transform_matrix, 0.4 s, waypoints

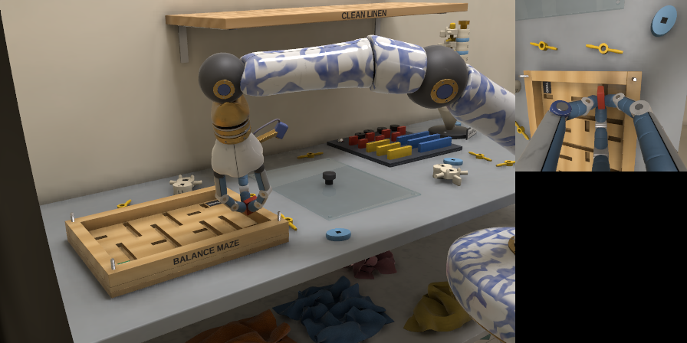R 350 498 71, 24 -26 -93, -81 47 -34, 6, tips 0 -12 146, 11 6 146, -7 4 145. Base. Camera -435 969 433, 80 -51 -32, -54 -84 -3
matrix: -0.532 -0.812 0.238 0.350 -0.840 0.474 -0.263 0.498 0.101 -0.340 -0.935 0.071; gripper: 0.006; thumb: 0.000 -0.012 0.146; index: 0.011 0.006 0.146; middle: -0.007 0.004 0.145
base: 0.000 0.000 0.000

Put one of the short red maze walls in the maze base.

matrix: -0.547 -0.797 0.258 0.350 -0.833 0.484 -0.269 0.498 0.089 -0.362 -0.928 0.063; gripper: 0.000; thumb: 0.001 -0.001 0.140; index: -0.001 -0.006 0.137; middle: -0.001 0.000 0.142
